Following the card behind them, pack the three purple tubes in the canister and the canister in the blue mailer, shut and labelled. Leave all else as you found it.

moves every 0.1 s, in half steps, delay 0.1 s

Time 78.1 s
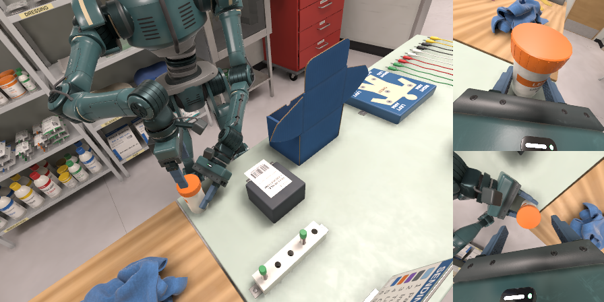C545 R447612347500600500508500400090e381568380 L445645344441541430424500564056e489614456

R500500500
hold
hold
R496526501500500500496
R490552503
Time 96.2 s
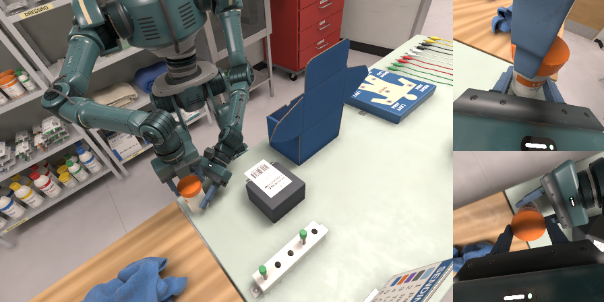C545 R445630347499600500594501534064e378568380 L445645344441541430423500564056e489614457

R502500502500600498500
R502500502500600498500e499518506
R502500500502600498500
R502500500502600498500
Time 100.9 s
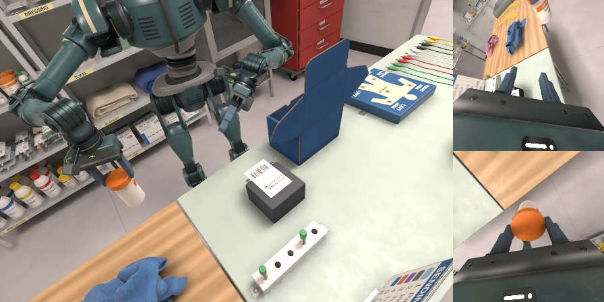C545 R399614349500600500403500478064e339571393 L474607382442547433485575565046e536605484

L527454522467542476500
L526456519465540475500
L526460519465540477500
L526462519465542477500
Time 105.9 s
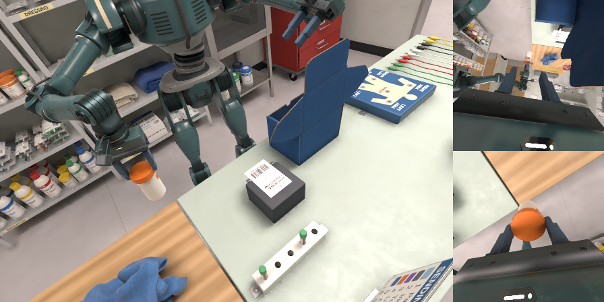C545 R416614352500600500404500472064e354571392 L528568409428562468541500409046e563578487

B500505504
B499504504
B499504504
B499504504
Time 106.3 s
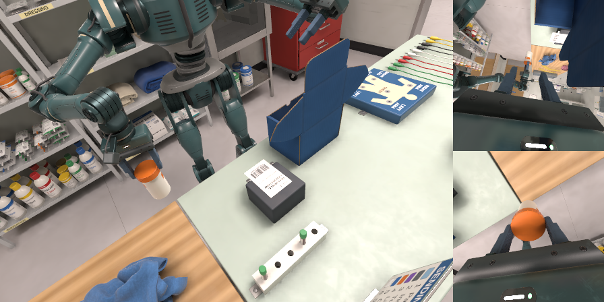C545 R420614353500600500404500470064e357571392 L531568411429562467542500409046e565578490

B500503503
B500502503
B500502502
B500502502
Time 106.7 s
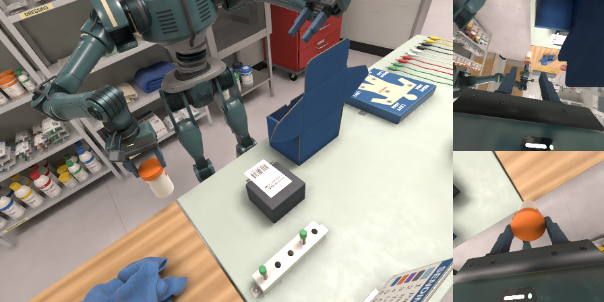C545 R422614353500600500405500469064e359571392 L532568413429562466543500410046e566578492

hold
B500501501
hold
B499501501
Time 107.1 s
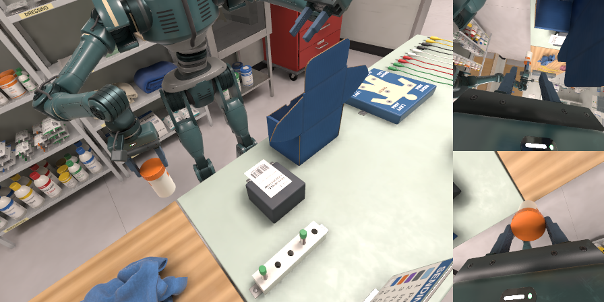C545 R423614354500600500405500469064e360571392 L533568413429562466544500410046e567578493

B499502502
B500503503
B500505504
B499506506
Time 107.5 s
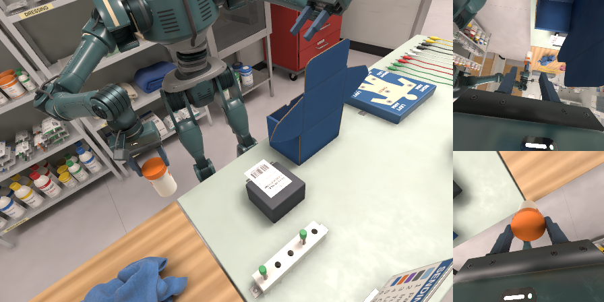C545 R425614354500600500405500468064e362571392 L534568415429562465544500410046e568578495

B499508508
B499509509
B498510509
B498510509
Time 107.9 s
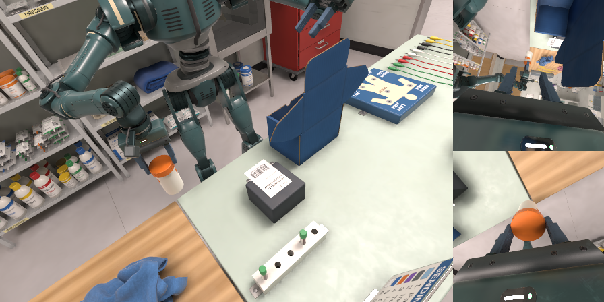C545 R431614356500600500406500466064e368571392 L539568419430562464546500411046e571578500

B499510510
B499510510
B499509510
B498509509
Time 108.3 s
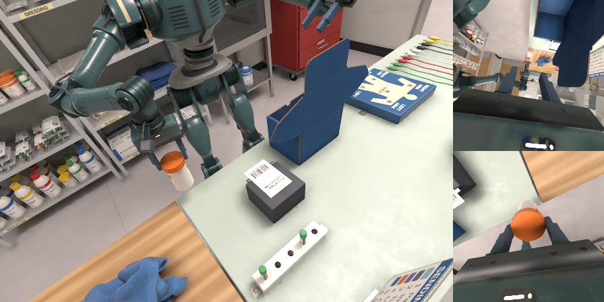C545 R439614358500600500407500463064e374571392 L545568424431562462549500413046e574578506

B499508508
B499507506
B499505505
B499504504
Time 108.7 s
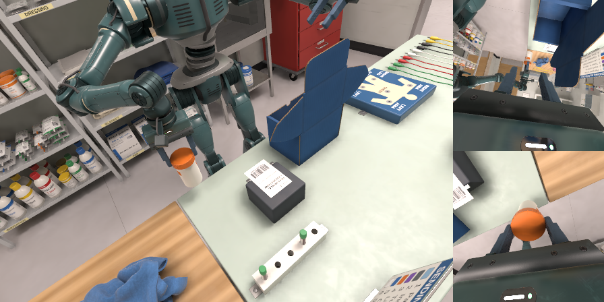C545 R444614360500600500408500462064e378571393 L549568428432562460551500414046e576578510

hold
B500501501
B500502502
B500503503
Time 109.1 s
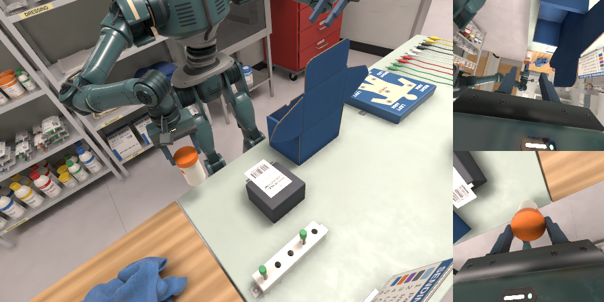C545 R446614360500600500408500461064e380571393 L550568429433562460551500414046e577578512

B499505504
B499506506
B499508508
B499509509
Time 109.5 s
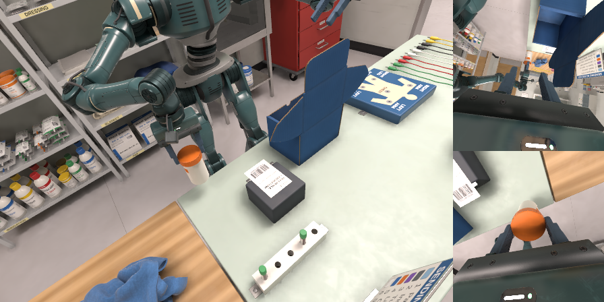C545 R450614362500600500409500459064e384571393 L553568432433562459553500415046e579578516

B499510509
B499510509
B498510510
B498509510
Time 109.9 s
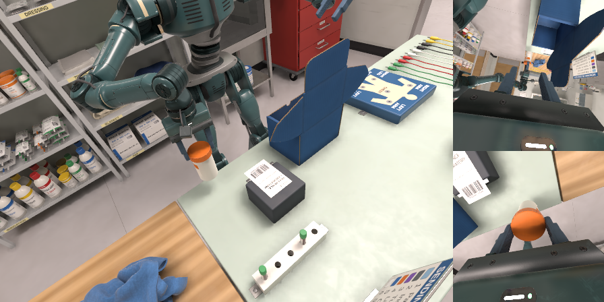C545 R457614364500600500410500457064e390571394 L559568438434562457555500417046e582578522

B499509509
B499508508
B499507507
B499505505
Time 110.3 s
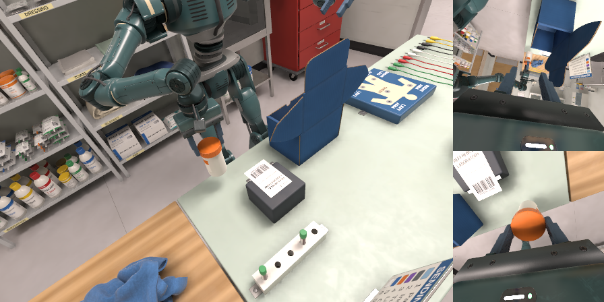C545 R464614367500600500411500455064e396571395 L563568443435562455557500418046e584578527

B500503503
hold
hold
hold
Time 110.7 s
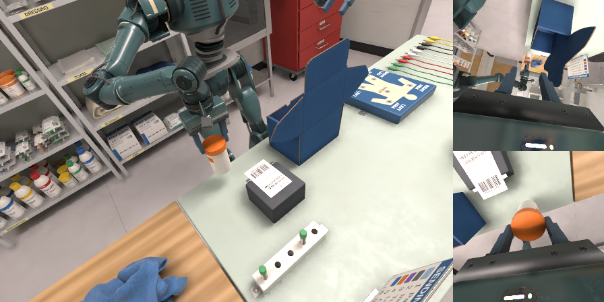C545 R466614368500600500411500454064e397571395 L564568445436562454558500419046e584578529

hold
hold
R504496502500488500500 L517516480
R509492507498476500500 L533532460
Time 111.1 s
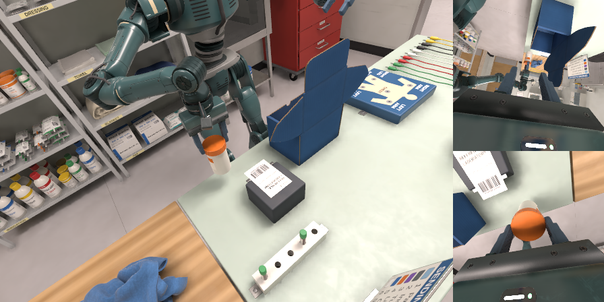C545 R466614368500600500412500453064e397571395 L565568444436562454558500418046e584578529

R515488508496468499500 L544546443500498498500
R515486510496464499500 L546552437499498496500
R515486512498462500500 L547554433
R517488512498462500500 L545556431498500498500
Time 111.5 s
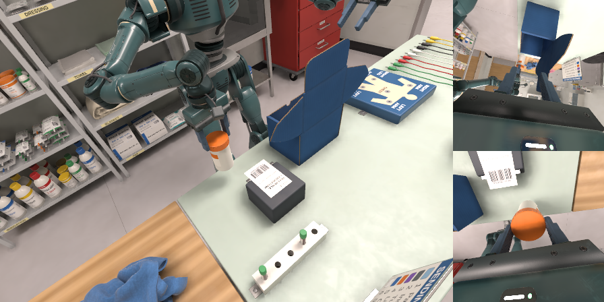C545 R468611370501600498426499433064e398570394 L574578432437562454558499419046e583579520

R517486510498462500500 L541560431
R517486510498460500500 L537564434500502500500
R517486512498460500500 L529556445
R517488512498462500500 L521544460500500502500
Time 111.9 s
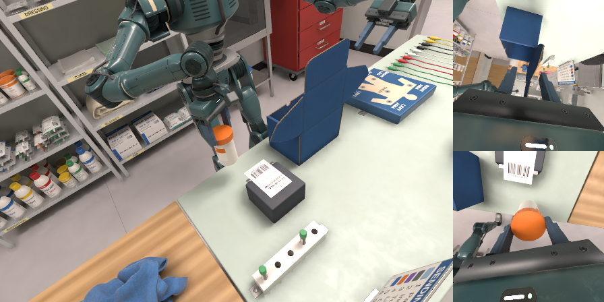C545 R472609372501600497449498414064e400569393 L583591418435562455557500418046e580578505

R517486512498462500500 L513524477
R519486511498462500500 L505510493
R519486511498462500500
R517488510498462500500
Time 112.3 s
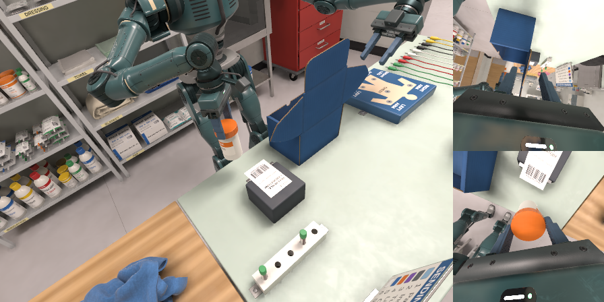C545 R476606374503600496475497403064e403568392 L585596414435561455557500418046e578576499

R517488512498460500500
R517486510498462502500
R519486511498462502500
R519488512498460500500
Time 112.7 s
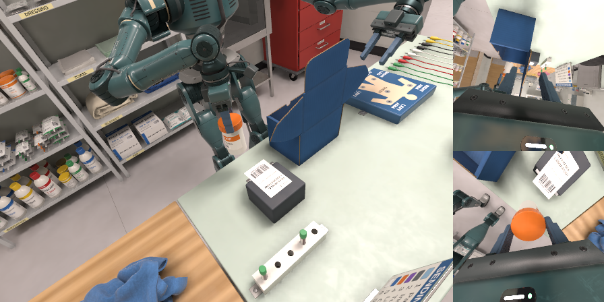C545 R480603377503600495508495400064e407567391 L585596414435561455557500418046e578576499

R519488512500460500500
R519486511500462500500e513476492
R519486511500462502500e513474492
R519486511498462502500e515484494
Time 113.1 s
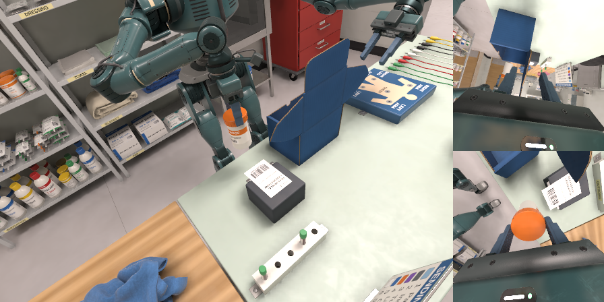C545 R484601379504600496533495406064e409564390 L585596414435561455557500418046e578576499

R519488511498462500500
R519486511500462500500
R521486511500462502500 L500498500
R523486513500460502500
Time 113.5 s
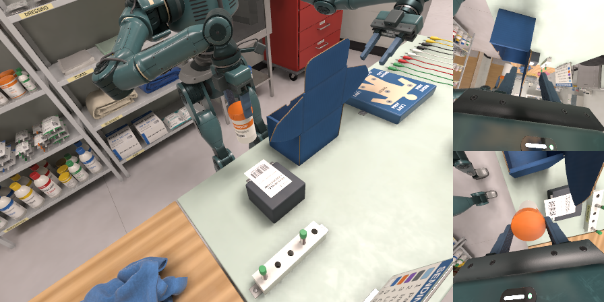C545 R489598382504600497562495421064e414561389 L585595414435561455557500418046e578576499

R523486511500460500500
R523486511500462500500e519472494
R524486513500462502500e519470494
R526484514498462502500
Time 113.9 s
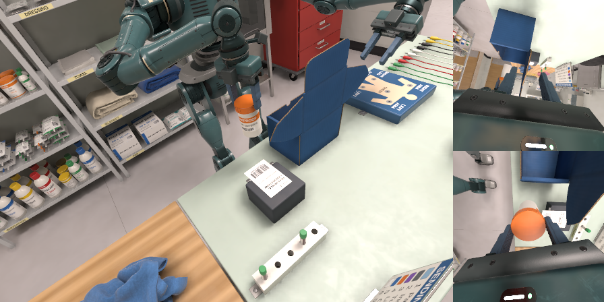C545 R493595384504600498580495440064e417559388 L585595414435561455557500418046e578576499

R526486516500462500500
R528486514500462500500
R530486514500460500500
R532486516500460502500
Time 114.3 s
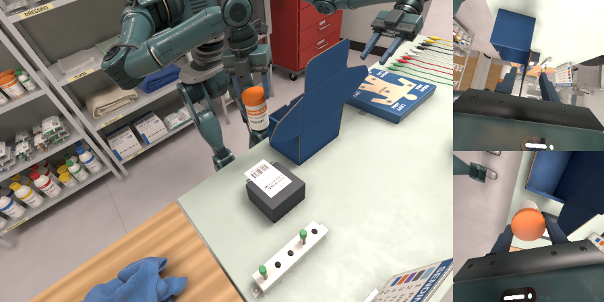C545 R499592387504600499594496465064e423556388 L585595414435561455557500418046e578576499

R532486518500462502500e532474500
R536488521500462502500e532472502
R538490521500462500500e536480503
R542492522500462500500 Le504500501
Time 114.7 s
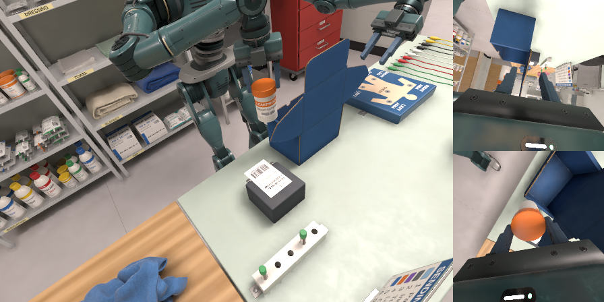C545 R506589391503600500600497494064e431551388 L585595414435561455557500418046e578575499

R544494522498462502500 L500500500502500500500
R545492524498460502500
R545502528500460502500
R549502529500462500500
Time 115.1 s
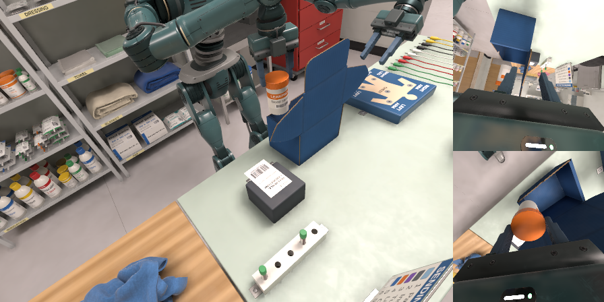C545 R516589396502600500597498523064e440549390 L585595414435561455557500418046e578575499

R552506531500462502500
R554508531500462502500
R549510529498468502500
R538510521498476500500
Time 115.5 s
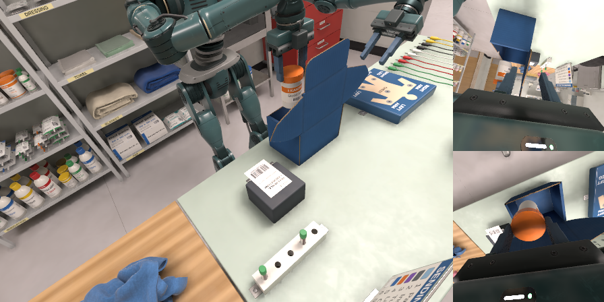C545 R527590403500600500587500550064e452548394 L585595414435561455557500418046e578575499

R523506513500486500500 L500500500
hold
hold
hold
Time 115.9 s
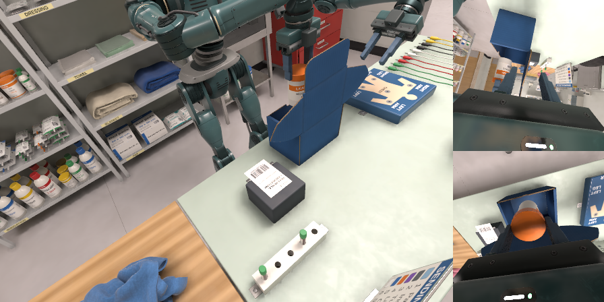C545 R531592405500600500582500557064e458548397 L585595414435561455557500418046e578575499

hold
R512512481
R523528463
R522548467
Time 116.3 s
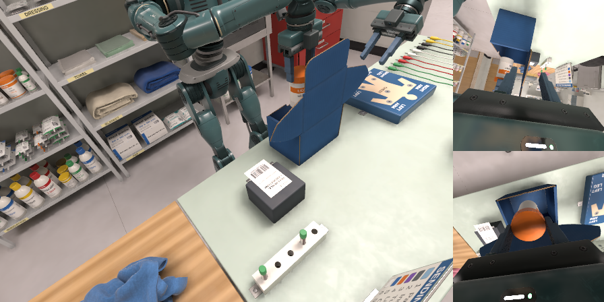C545 R533594401500600500582500557064e459549398 L585595414435561455557500418046e578575499

R514564482
R505578493
R500586498
R500590500
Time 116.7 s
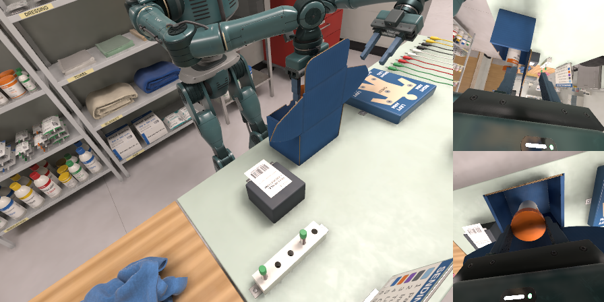C545 R535608399500600500582500557064e460554399 L585595414435561455557500418046e578575499

R500584500
R500566500
R500546500
R500536500
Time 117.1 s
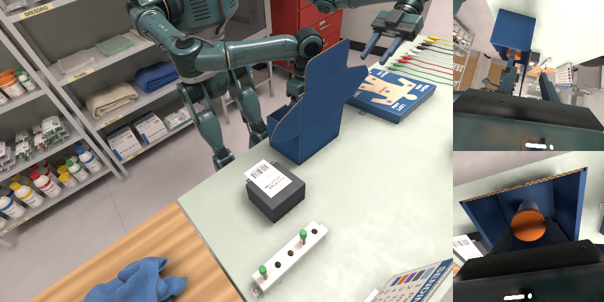C545 R535625399500600500582500557064e461562401 L585595414435561455557500418046e578575499

R500530500
R500518500
hold
hold
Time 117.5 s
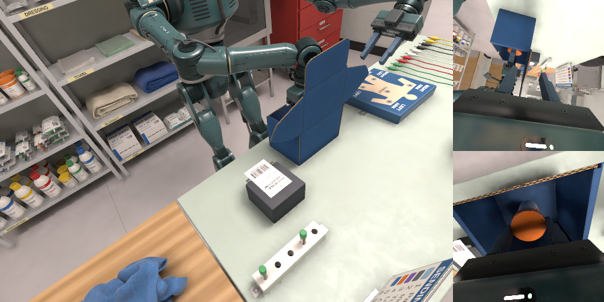C545 R535629399500600500582500557064e461565402 L585595414435561455557500418046e578575499

R500504500500500500516
hold
hold
hold
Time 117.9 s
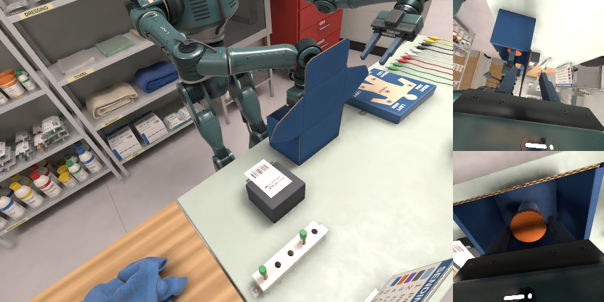C545 R535630399500600500582500557080e461565402 L585595414435561455557500418046e578575499

hold
R500500500
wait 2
R500470500
R500440500500500498466
R498430502503504494500e484478484
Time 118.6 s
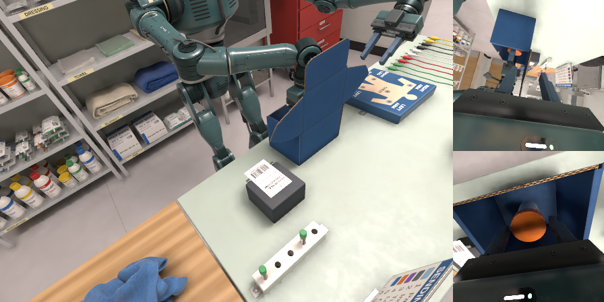C545 R535628399500600500582500557080e461564402 L585595414435561455557500418046e578575499

R493438505507508489500
R481438508512518481500
R466434510519528476500
R450428510523534475500
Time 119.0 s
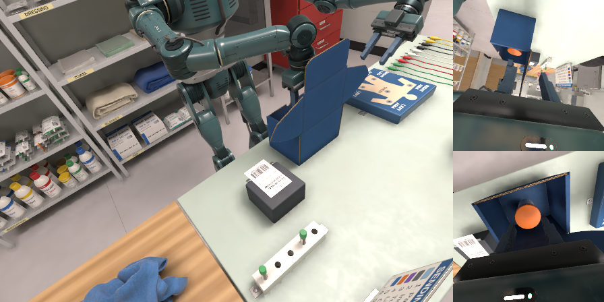C545 R533612400511599506587488548046e449561394 L585595414435561455557500418046e578575499

R441424504527540477500
R439426492531544482500
R444430481532544486500
R454438466531546492500
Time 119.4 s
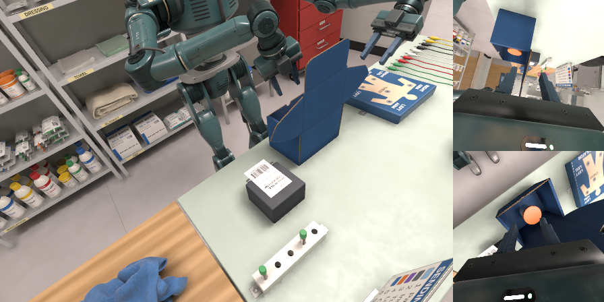C545 R522598400529594517592468521046e433561390 L585595414435561455557500418046e578575499

R462446453531546494500
R470456440533546496500
R477466432533546496500
R481478427534546498500
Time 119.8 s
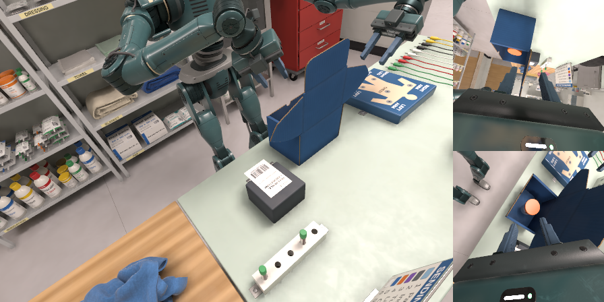C545 R513584388543586527590463475046e418559388 L585595414435561455557500418046e578575499

R484486423534544500500
R482498423534542500500
R482512423536542501500
R479532427540540501500
